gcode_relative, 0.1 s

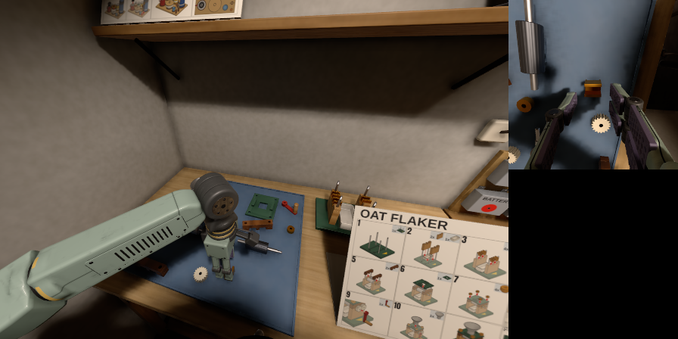R 487 77 83, 0 0 -100, -99 17 0, 46. Base. Camera 245 1 550, 83 1 -56, 1 -100 0

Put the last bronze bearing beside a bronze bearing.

G91 G1 X0.4 Y0.2 Z-10.4
